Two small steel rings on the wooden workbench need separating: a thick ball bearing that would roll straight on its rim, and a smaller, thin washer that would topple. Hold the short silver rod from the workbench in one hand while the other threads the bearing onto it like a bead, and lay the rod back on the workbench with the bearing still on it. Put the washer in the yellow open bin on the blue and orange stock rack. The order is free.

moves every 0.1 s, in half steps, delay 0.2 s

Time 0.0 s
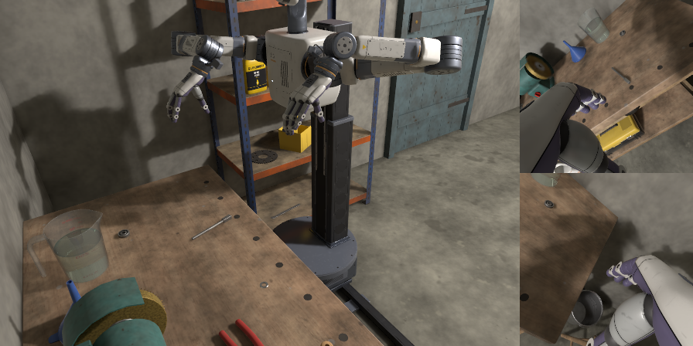C530 R431616553500600500412500452096t515488623i521606624m504606625r487607622l472604602e417574640 L522608498500600500587500549096t515512623i521394624m504394625r487393622l472396602e623576526

hold
B500504505
B500514517
B500527533
B501541548
B503552561
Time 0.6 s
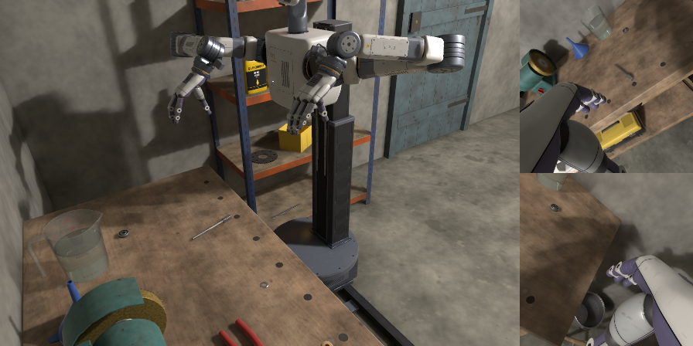C530 R434616548500600499414500449096t515488623i521606624m504606625r487607622l472604602e418574636 L526608496500600499586500551096t515512623i521394624m504394625r487393622l472396602e625576525

B505558568
B507560571
B511558570
B513552565
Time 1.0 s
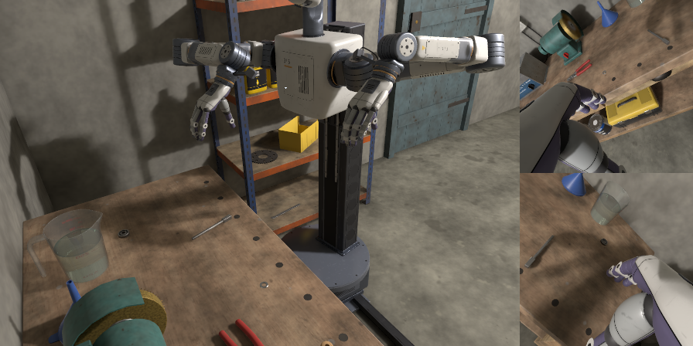C530 R461616510500600500424500435096t515488623i521606624m504606625r487607622l472604602e427574599 L561608475500600500575500566096t515512623i521394624m504394625r487393622l472396602e650576523

B512542554
B511532541
B507518524
hold
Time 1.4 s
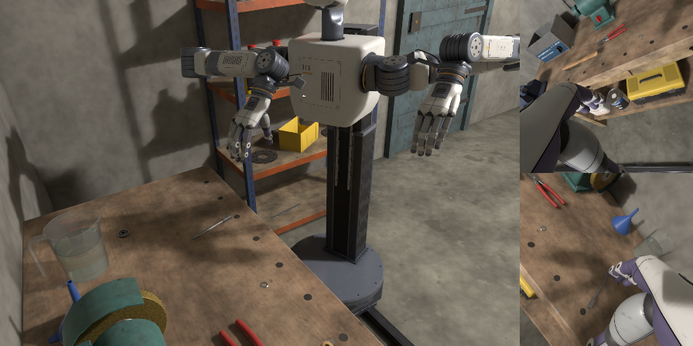C530 R490616476500600501437500422096t515488623i521606624m504606625r487607622l472604602e442574556 L594609459500600500563500578096t515512623i521394624m504394625r487393622l472396602e675576524

hold
hold
hold
hold
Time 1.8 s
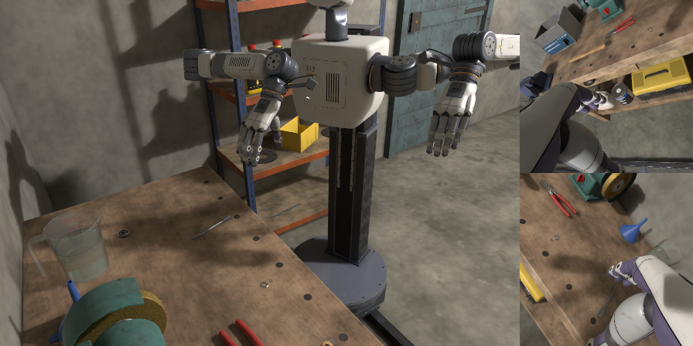C530 R494616473500600500439500421096t515488623i521606624m504606625r487607622l472604602e446574547 L598608459500600500561500580096t515512623i521394624m504394625r487393622l472396602e680576525

hold
hold
hold
hold
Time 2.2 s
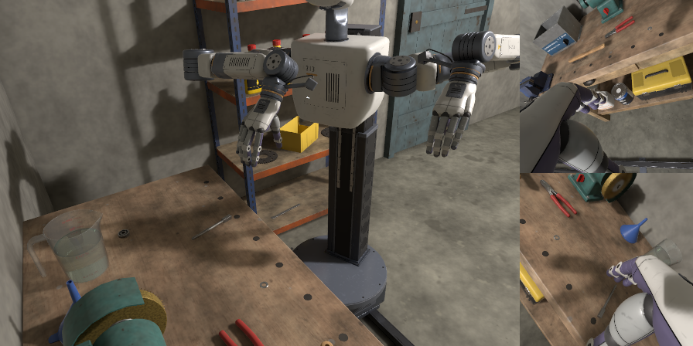C530 R494616472500600500439500421096t515488623i521606624m504606625r487607622l472604602e446574547 L599608458500600500561500579096t515512623i521394624m504394625r487393622l472396602e680576525

hold
hold
Li499500500m500504500
Li498500500m500524497r500516501l500505502
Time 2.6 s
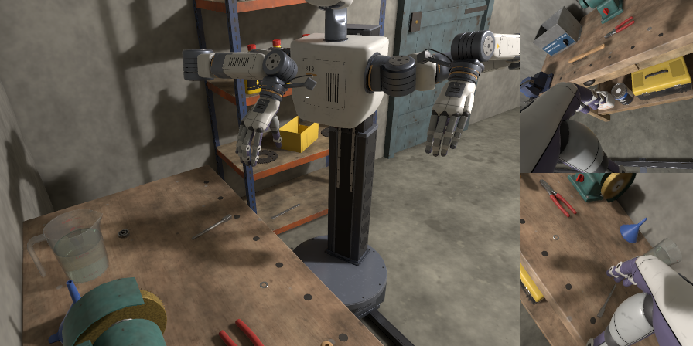C530 R494616473500600500439500421096t515488623i521606624m504606625r487607622l472604602e446574547 L599608458500600500561500580096t515512623i521394624m504394625r487393622l472396602e680576525

Li496500500m501550480r500543492l502529507
Li495500500m502554456r502561465l506557491
Lm502532457r503546448l507557463
Lm501511475l504531455
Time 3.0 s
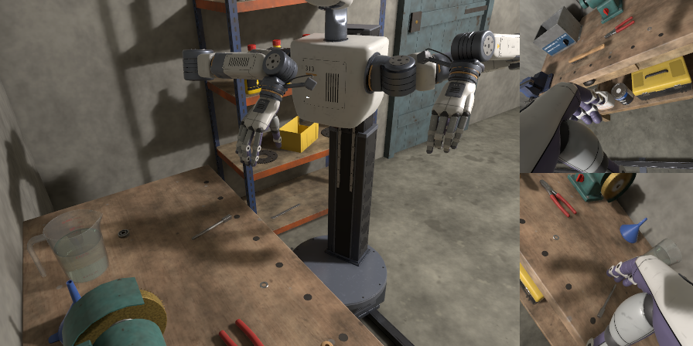C530 R494616473500600500439500421096t515488623i521606624m504606625r487607622l472604602e446574547 L599608459500600500561500580082t515512623i518395624m505435613r487427618l473416609e680576525

Ll500507469
Lm500501495l500500490
Lr500499496l501499495
Ri499500500m500496500
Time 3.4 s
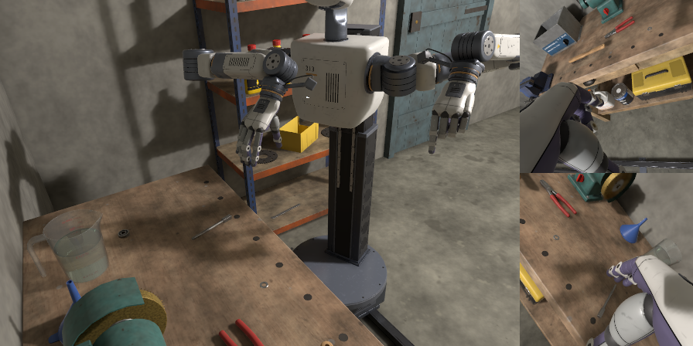C530 R494616473500600500439500421096t515488623i521606624m504606625r487607622l472604602e446574547 L599608458500600500561500580071t515512623i515396624m506456578r490460570l478462563e680576525

Ri498500500m500476497r500484501l500495502 Lr500500498l501500498
Ri496500500m501450480r500456492l502471507 Lr500500499
Ri495500500m502446456r502439465l506443491
Rm502468457r503454448l507443463
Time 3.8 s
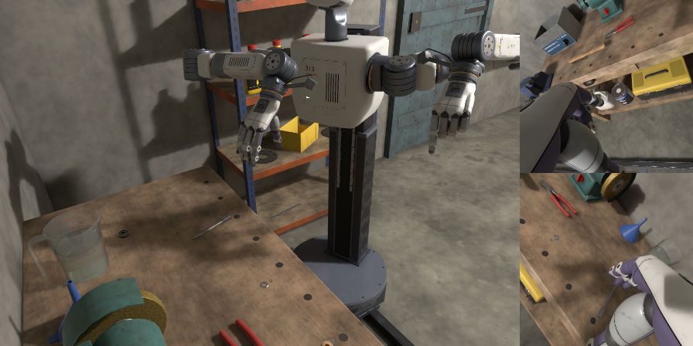C530 R494616473500600500439500421094t515488623i520606624m504589624r487596623l472600604e446574547 L599608458500600500561500580071t515512623i515396624m506456574r490460567l479461560e680576525

Rm501489475r502480459l504468453 Ll500499500
Rr501497482l501494469
Rm500499495l500501491
Rt500503501i500497501r500501496l500501496 L498500499t500497501i500503501
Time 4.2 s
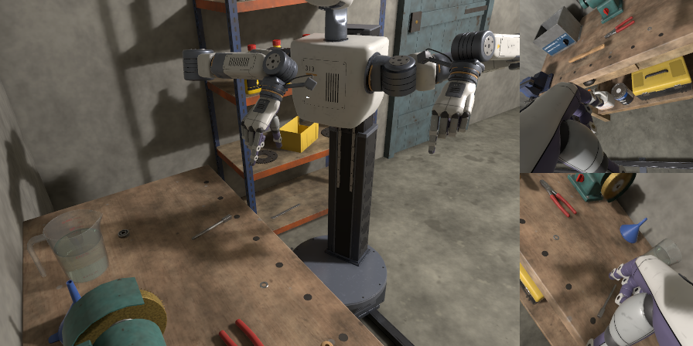C530 R494616473500600500439500421071t515488623i515604624m506544578r490539571l479538566e446574547 L599608458500600500561500580071t515512623i515396624m506456574r490460566l479461559e680576525

R488504499t500512501i500488501 L487504490500496500500t500488501i500512501
R474508497500502500500t500511501i500488501 L473510479500492500500t500489501i500512501
R454516494500504500500t500511500i500490496 L452518464499488502500t500489500i500510496
R439520493500506500500t500509495i500490488 L432524451499484502500t500491495i500510488
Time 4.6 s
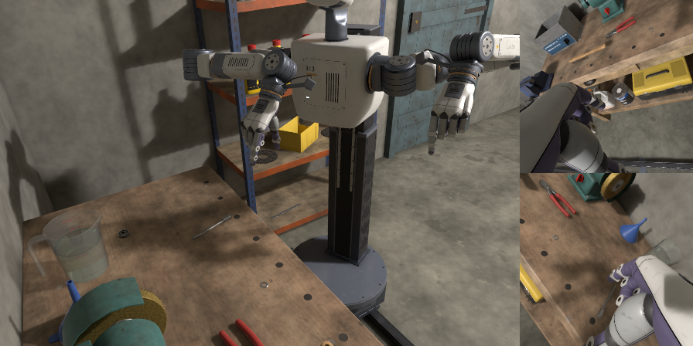C530 R492617473500600500439500421059t515496625i515595626m506544574r490540567l478539560e445575547 L597609457500600500559500581058t515504625i515405626m506456574r490460566l479461559e680575523

R428524491500506500500t500511489i501488483 L419528444500480503500t500489489i501512483
R423526491500506500500t501512483i501490486 L412532446500476503500t501488484i501510487
R422526492500506500500t500510487i500497494 L407532463499474502500t501490487i501510494
R424524493500506500500t500505493i500498499 L400532485498472503500t501488492i501510498
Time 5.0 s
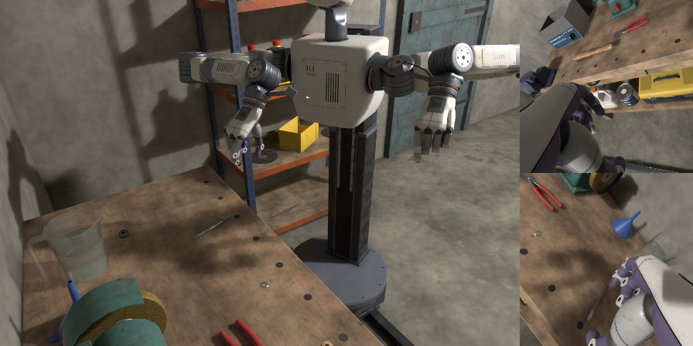C530 R480621471500600500436500423036t516510617i516579611m506544574r490540566l478539559e441577552 L583614448499600500549501587036t516490617i516421611m506456574r490460566l479461559e674576503

R422524492499506502500t499500500i500499500 L397530505498470503500t501490497i501506499e383606364
R422526492499506502500t500501499 L395532519500468503500t500496499i500503500e363598379
R422526492500506500500 L396530525499470502500i500501500
R422524492498506499500 L396530528499470502500t500501500e350554420
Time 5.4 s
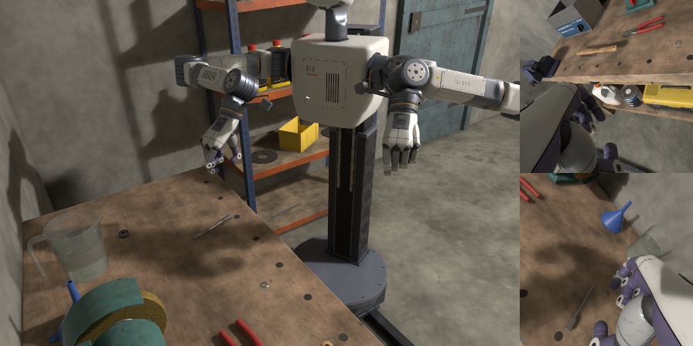C530 R464626470500600500433500426028t516516608i516576608m506544574r490540566l478539559e436581558 L563620445496600499530502595017t517476606i517431607m506456574r490460566l479461559e656594474

R424524493498506499500 L396530528499470502500t500497500e357518436
R423524495499506502500 L396530528500470503500t500499499i500503499e364494449
R424524493499506502500 L398530526500470503500t500499500i500501500e370470461
R422524492499506502500 L398530526499470504500t500497499i500503499r500500499e375450471
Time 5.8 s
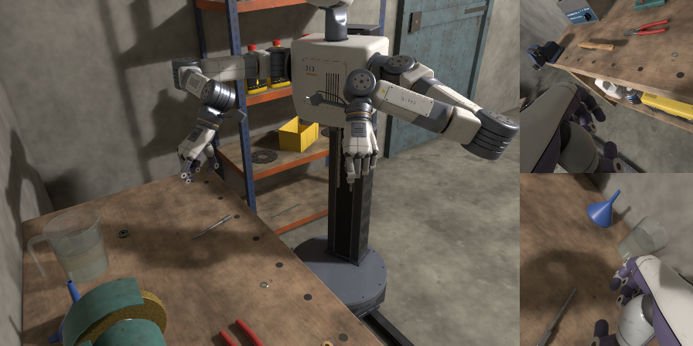C530 R448631468500600500430500429027t516518606i516575608m506544574r490540566l478539559e433584563 L541627451495600498509503600016t517476606i517432608m506456574r490460566l479461559e626606457

R423526491500506500500 L399530525498470503500t500499500i500499500r499500500e371440482
R422526492500506500500 L398530526500470503500t500499500e370448494
R422524492499506502500 L398530526500470503500e367464507
R422524492499506502500 L398530526500470503500e372468517
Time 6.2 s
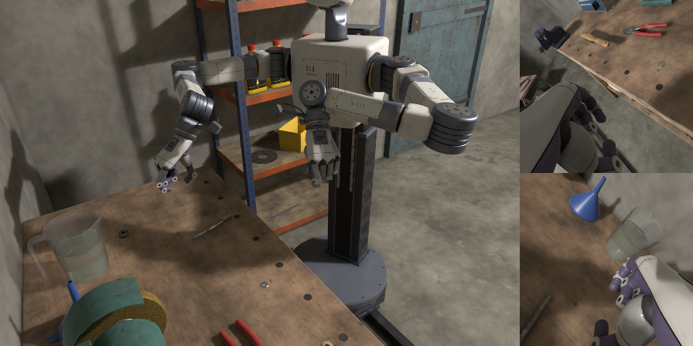C530 R432637467500600500427500432027t516518606i516575608m506544574r490540566l478539559e431587565 L520633456494600496487504599014t517474606i517433607m506456574r490460566l479461559e599597450

R424526493499506502500 L398532526499470504500r501500500e375460529
R425524492497506500500 L398530526499470504500e381452538
R424526493500506500500 L401530526500470503500e382458550
R422524492500506500500 L399528525500470503500e382460562
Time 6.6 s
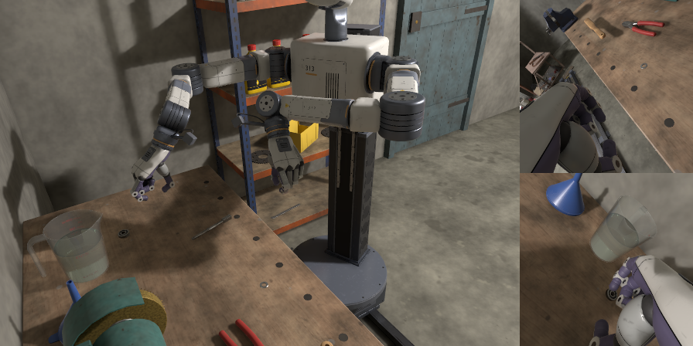C530 R416642465499600500424499435027t516518606i516575608m506544574r490540566l478539559e431590565 L499639461493600494466503594014t517474606i517432607m506456574r490460566l479461560e572589454

R423524491499506502500 L396528525499470504500e389474570
R425528492499506502500 L398530526499470504500e395512575
R432532492499506502500 L402532524499472504500e405556575
R439538493499506502500 L411538522499474504500e417568577
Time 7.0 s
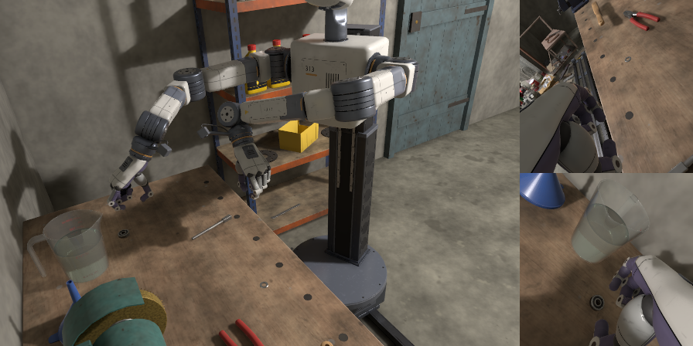C530 R400647464500600500421499438027t516518606i516575608m506544574r490540566l478539559e433594562 L478645467492599492447503585014t517474606i517432607m506456574r490460566l479461560e548582466

R462540493 L439544513500482503500e442554564
R482538496 L467546507500490503500e469544539
R497530500 L489540501e486540517
R504526501 L499534502e495536506
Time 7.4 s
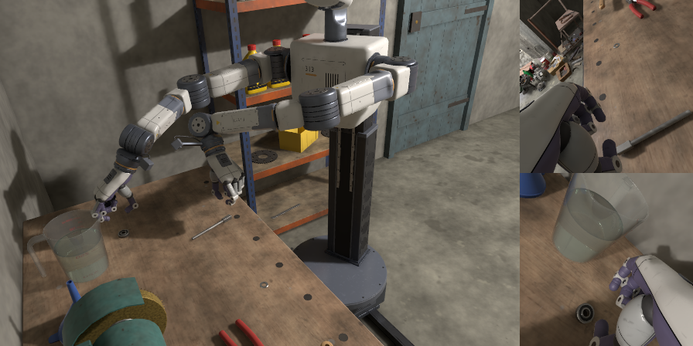C530 R389655463499600499420499441027t516518606i516575608m506544574r490540566l478539559e437598556 L462653471492599491434502575014t517474606i517432607m506456574r490460566l479461560e530592482

R501512498 L500518500
L500508500
hold
hold
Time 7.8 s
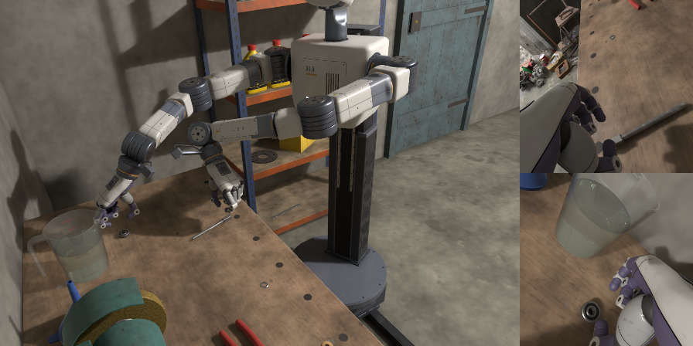C530 R389659463499600499420499441027t516518606i516575608m506544574r490540566l478539559e438601556 L461659471491599491433501574014t517474606i517432607m506456574r490460566l479461560e529599484

hold
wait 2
R500518500 L502518501500498500500
R502536501 L503534502
R503544500 L503540502
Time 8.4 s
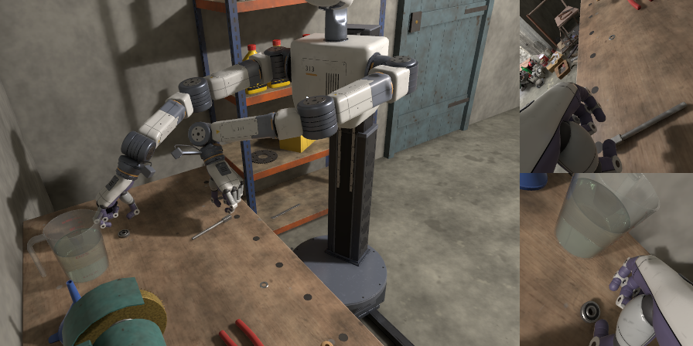C530 R389659463499600499420499441027t516518606i516575608m506544574r490540566l478539559e438601556 L461659471491599491433501575014t517474606i517432607m506456574r490460566l479461560e529599484

R501536498 L501534498
R502528501 L501528498e498526506
R502520501 L502518501e499526504
R500514500 L500514503
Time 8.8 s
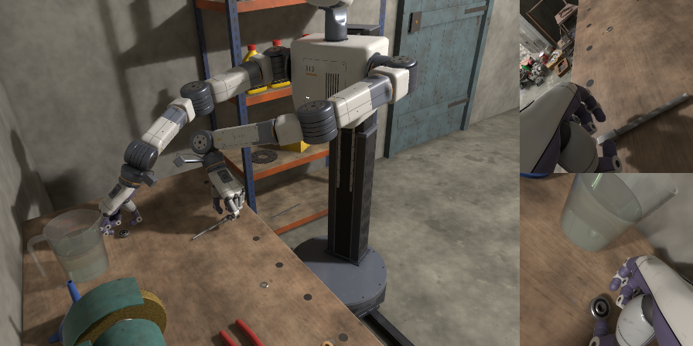C530 R390666463499600499420499441027t516518606i516575608m506544574r490540566l478539559e439604554 L462666471491599491433501574014t517474606i517432607m506456574r490460566l479461560e529603485

R501510498 L500510500
R500506500
R500502500
hold
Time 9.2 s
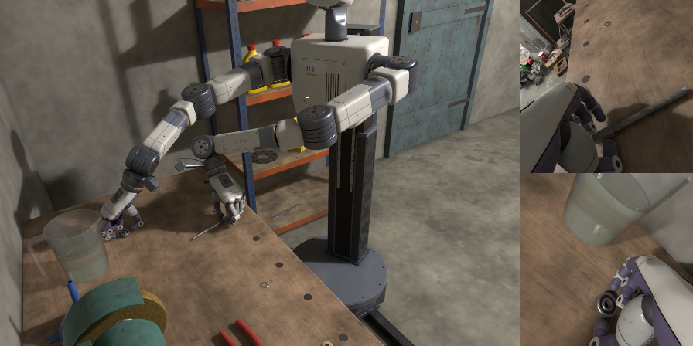C530 R390670463499600499420499441027t516518606i516575608m506544574r490540566l478539559e440606554 L462669471491599491433501574014t517474606i517432607m506456574r490460566l479461560e529607486

hold
Rt501505500i501495500 Lt501496500i501504500
hold
Ri501495500 Li500504500
Ri500495500 Lt500498500i500504500
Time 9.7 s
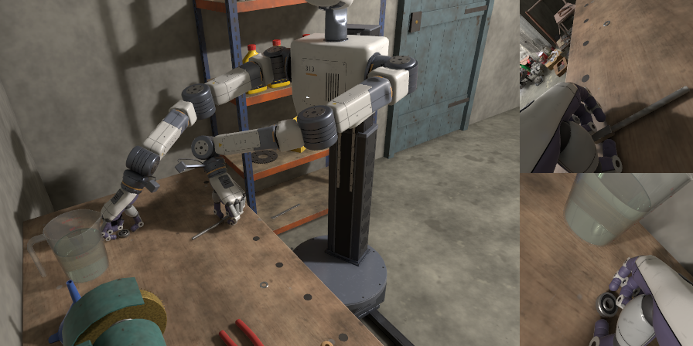C530 R390670463499600499420499441025t516519606i516574608m506544574r490540566l478539559e440606554 L462670471491599491433501574013t517473606i518433607m506456574r490460566l479461560e529607486

Ri500495500 Lt500498500i500504500
Rt500503500i500495500 Lt500502500i501505500
Rt500499500i500499500 Lt500504500i501505500
Rt500504499i501496498m500500499r500500498l501500499 Li500505500
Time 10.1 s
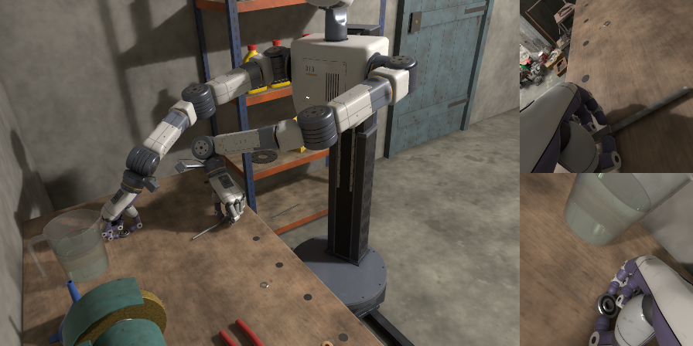C530 R390670463499600499420499441018t517523606i517568608m506544574r490540566l478539559e440606554 L462670471491599491433501574006t518469606i518438607m506456574r490460566l479461560e529607486

Rt501509497i502491496m500500497r500500497l501500497 Li500505500
Rt501512496i502489494m500500497r500500497 Li500505500
Rm500500497r500500497l501500497 Li501505500
Rt501513495i502487494m500500497r500500497 Lt500495499i501504498r500500499l500500499
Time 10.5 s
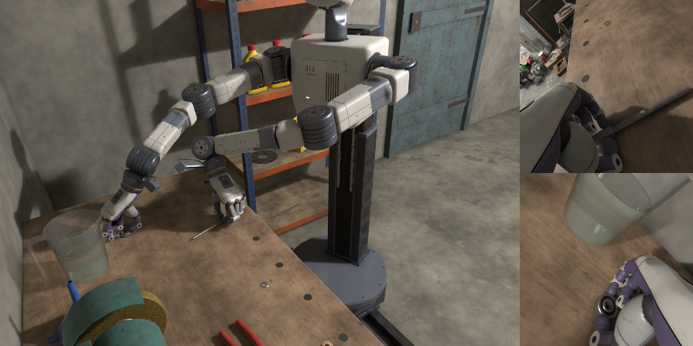C530 R390670463499600499420499441016t517524606i518566608m506544573r490540565l479539558e440606554 L462670471491599491433501574007t517472606i519444608m506456574r490460566l479461560e529607486

Ri502487495m500500497r500500497l501501498 Lt501487495i502509493m500500497r500500497l500500498
Rm500500497r500500497l500500498 Lt502481491i503514488l500500497
Lt502482490i504517486m500500497r500500497
Rm500500497r500501497l500500498 Lt502481490i504521485m500500497r500500497l501500498
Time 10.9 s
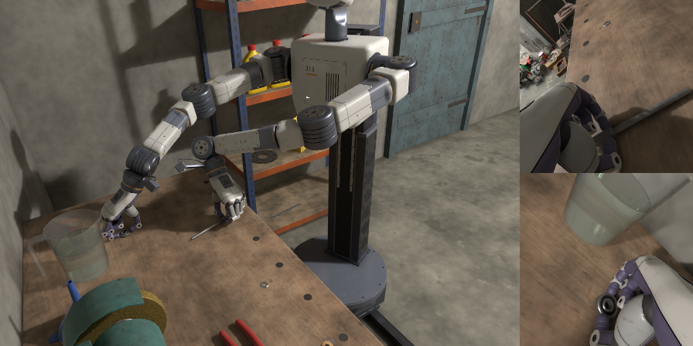C530 R390670463499600499420499441015t517525607i517566608m506544569r490540561l479540555e440606554 L462670471491599491433501574003t518469606i519446608m506456573r490460565l479461559e529607486

Lt502482489m500500497l501499498
Rm500500497 Lm500500497r499500497l501499498
Rm500501498r500501499l500501499 Lm500500497l500500498
R500496500 L500498500m500500497r500500497l500500498
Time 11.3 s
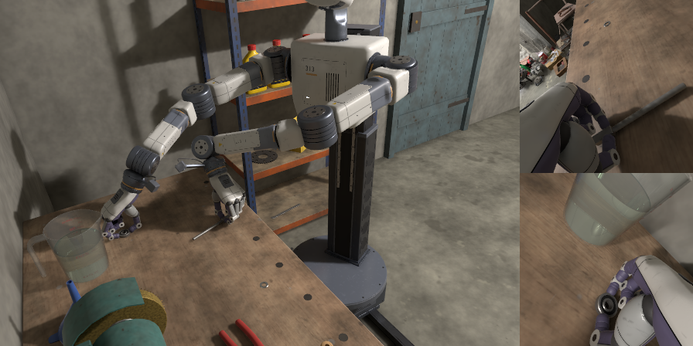C530 R390670463499600499420499441015t517525607i517567608m506544565r490541558l479540552e440606554 L462669471491599490433501574001t518467607i519445609m506456569r491460561l479460555e529607486

R500484500 L500490500
R500468500r499501499l500501499 L500476500i505522483m500500497r500499498l500499498
R501452498 L500462500
R506438499497498498500 L501450498
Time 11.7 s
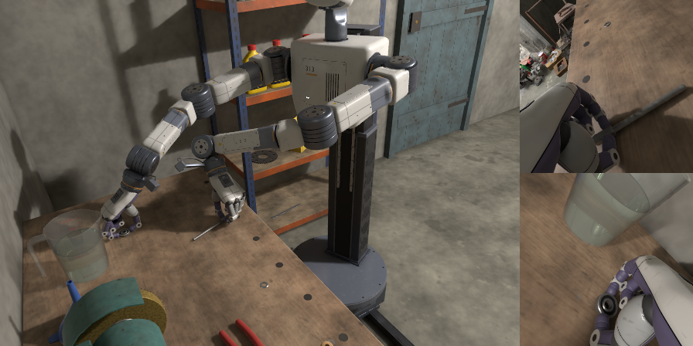C530 R390669463499600499419499441016t517525607i517567608m506545563r490541557l479541552e439605554 L462669471491599491433501574001t518467607i519445609m506456565r490460558l479460553e529606486

R513428500495496493500 L504440495500502500500i505521483m500499499r500499499l500499499
R523422500487492487500 L511432489502510501500
R537422498480488480500 L519426479502518504500
R545426498476484476500 L525426471505526507500r499499499e554448438
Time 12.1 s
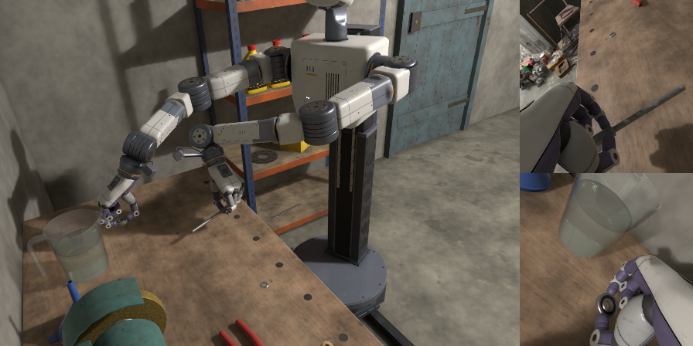C530 R391657463501600497420499440016t517525607i517567608m506545563r490542556l478542551e436600557 L462659471491599491433501574001t518467607i519445610m506456563r490459557l478459552e530602483

R552430495476482476500 L528432468505528507500e558438439
R549434496476484476500 L529438467505530507500e563438446
R549434496474484475500 L528440468505530507500e564452451
R548436497474482475500 L529440467505530507500e566462455
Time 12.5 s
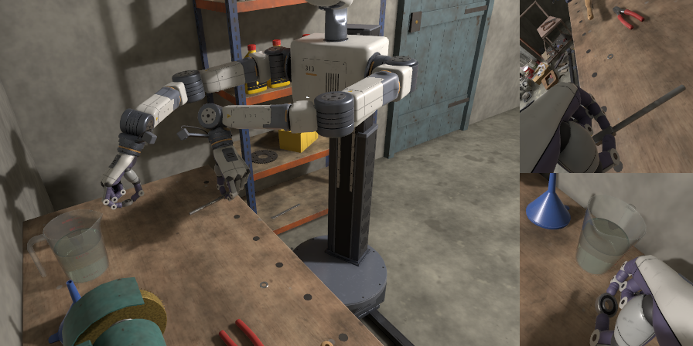C530 R400642461516597483427500432016t517525607i517567608m506545563r490542556l478542551e431596567 L466644466486599495446497584002t518467607i519445610m506455562r490458556l478458551e540592472

R549436496474482475500 L529438467505530507500e564466461
R551438494475484473500 L529440467505530507500e568466465
R551438494475484473500 L529440467505530507500
R549436493474482475500 L529440467507530508500
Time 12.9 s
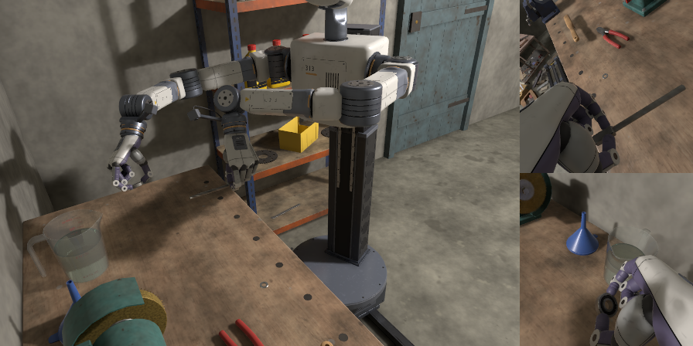C530 R411628460535588469436499424016t517525607i517567608m506545563r490542556l478542551e428596574 L472632460481598502466491594002t518467607i519445610m506455562r490458556l478458551e553583463

R548438494474482475500 L529440467507530508500
R549438496474484475500 L527438465505530507500
R551438494474484475500 L526440467505528507500
R551438494474482475500 L528438468504530508500
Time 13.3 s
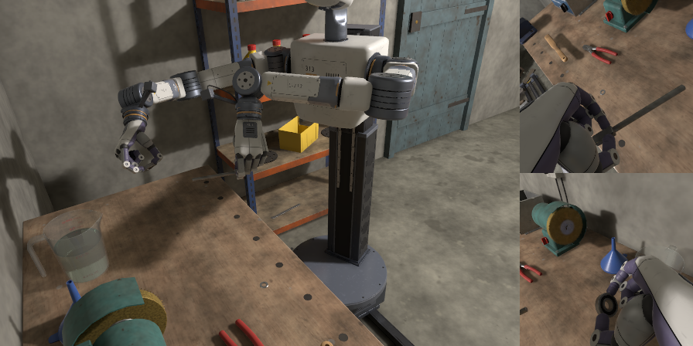C530 R422614458555573460445495417016t517525607i517567608m506545563r490542556l478542551e427599577 L478619453477597511487486598002t518467607i519445610m506455562r490458556l478458551e567578457

R549438493474482475500 L529438467504530508500
R550438491474484475500 L527440465504530508500
R552438492474484475500 L527442465507530508500
R552440492475482473500 L528442468505530507500
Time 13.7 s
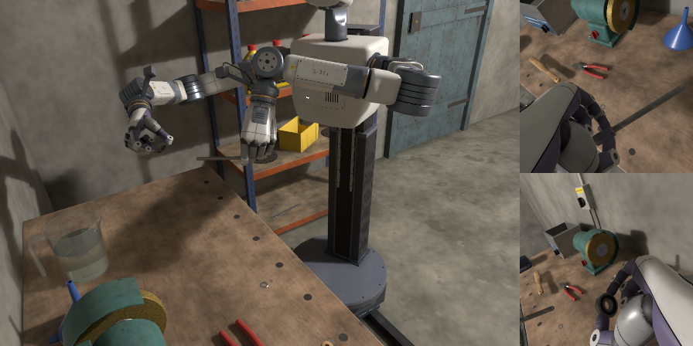C530 R433601457571554455454489412016t517525607i517567608m506545563r490542556l478542551e428603576 L483607446476595519509483598002t518467607i519445610m506455562r490458556l478458551e579575454

R550440491474482475500 L528442468505528507500
R554444489477484477500 L521450473503524505500
R560450486479486478500 L516460480503518505500
R558466485482490484500 L512472484502514504500
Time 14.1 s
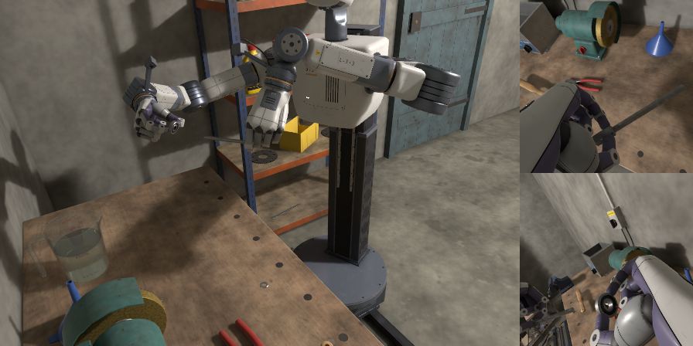C530 R444587455584532457462480410016t517525607i517567608m506545563r490542556l478542551e430608572 L489595440476593527530481593002t518467607i519445610m506455562r490458556l478458551e587574452

R552486482490494490500 L509480489502510504500
R541498484 L505488494502506501500
R533504488 L502494497
R523506490
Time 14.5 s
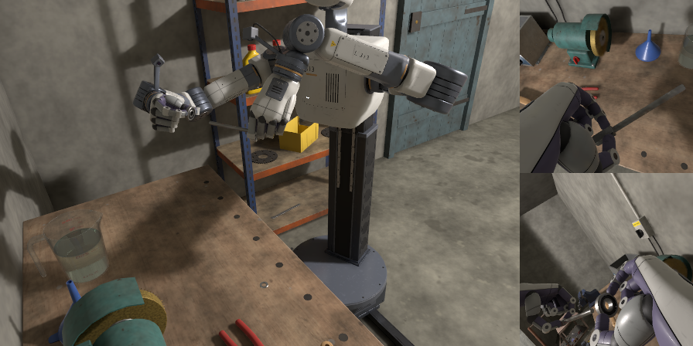C530 R456579452590517460466473410016t517525607i517567608m506545563r490542556l478542551e434613566 L492588436477592532541480589002t518467607i519445610m506455562r490458556l478458551e589574452

R515504494
R511502496
hold
hold
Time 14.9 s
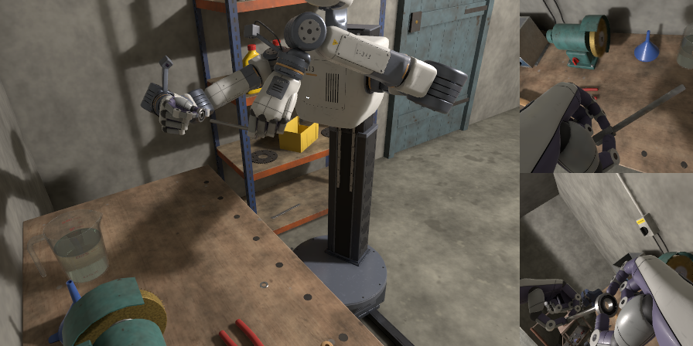C530 R461580449590517461466473410016t517525607i517567608m506545563r490542556l478542551e435613564 L492587436477592532542480588002t518467607i519445610m506455562r490458556l478458551e589573452

hold
R498500499500498500500
R501502496501494498500
R505502491501488498500
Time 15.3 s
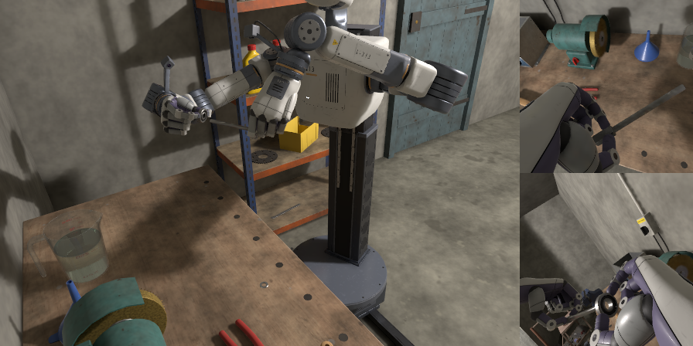C530 R462580449590517461466473410016t517525607i517567608m506545563r490542556l478542551e435614564 L492587436477592532542480588002t518467607i519445610m506455562r490458556l478458551e589573452

R506504489 L500500500
R506502489
R506502492
R505502494
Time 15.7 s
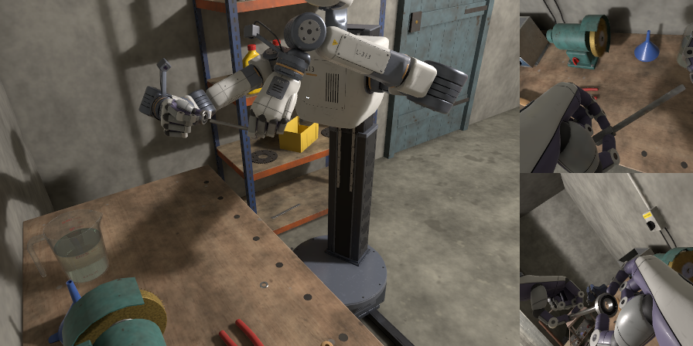C530 R463581448593517466471474408016t517525607i517567608m506545563r490542556l478542551e437613561 L492587436477592532542480588002t518467607i519445610m506455562r490458556l478458551e589573452

R505504494
R506504492
R509502492
R509502495
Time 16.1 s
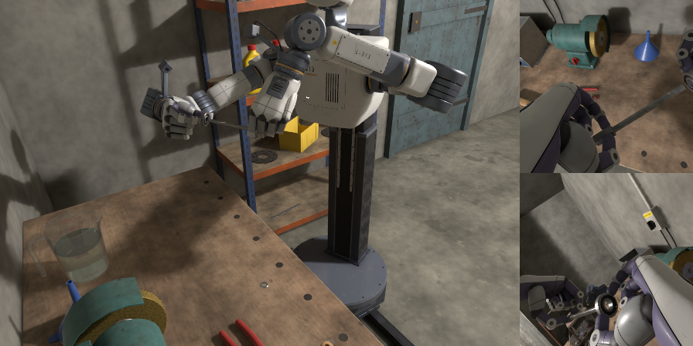C530 R464581446593516466471474408016t517525607i517567608m506545563r490542556l478542551e438613559 L492587436477592532542480588002t518467607i519445610m506455562r490458556l478458551e589573452

R511502496
R512502497
R512500497
R511502496
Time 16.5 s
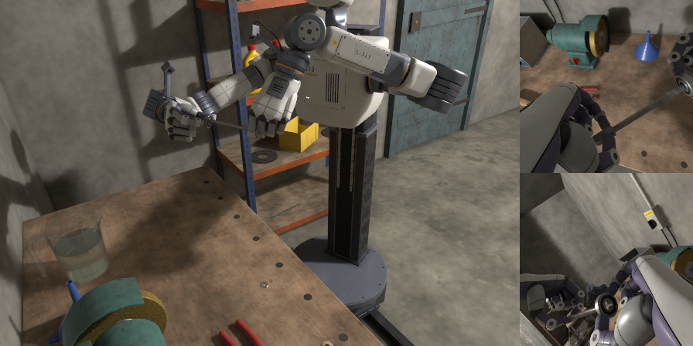C530 R466582445593517466471474408016t517525607i517567608m506545563r490542556l478542551e439614558 L492587436477592532542480588002t518467607i519445610m506455562r490458556l478458551e589573452

R511502496
R511502496
R510502497
R510502497 Lt501482488r500499500
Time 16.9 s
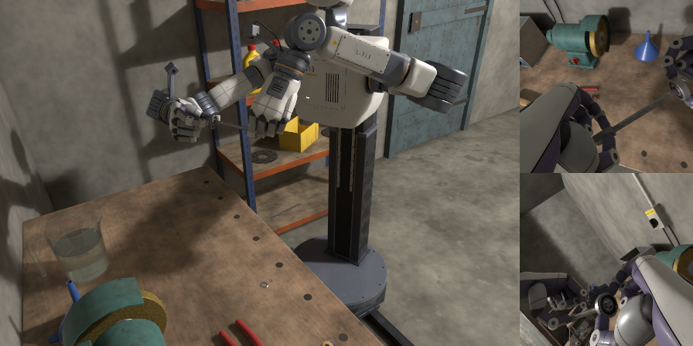C530 R468582444593516466471474408016t517525607i517567608m506545563r490542556l478542551e439614558 L492587436477592532542480588002t518467607i519445610m506455562r490458556l478458551e589573452

R512502497
R512502497
R512502497
R511500496
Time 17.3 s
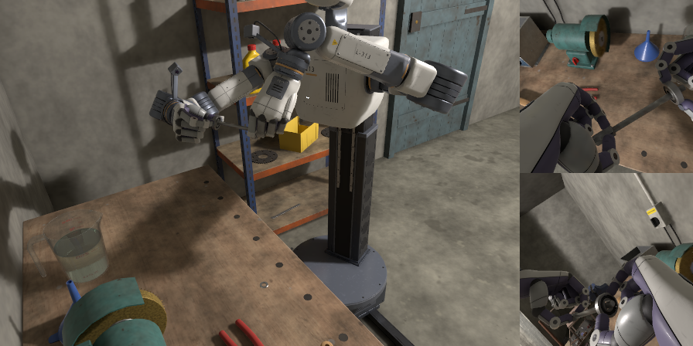C530 R471583443593517466471474408016t517525607i517567608m506545563r490542556l478542551e440614557 L492587436477592532542480588002t518467607i519445610m506455562r490457556l478458551e589573452

R511502496
R511502496
R512502497
R511502496
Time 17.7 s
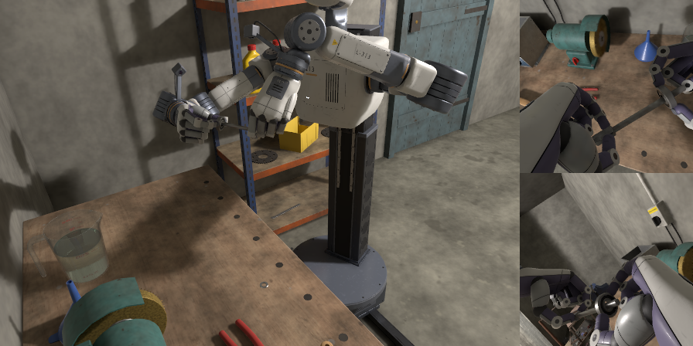C530 R473583442593517466471474408016t517525607i517567608m506545563r490542556l478542551e440615557 L492587436477592532542480588002t518467607i519445610m506455562r490457556l478458551e589573452

R511502496
R510502497
R507502498
hold
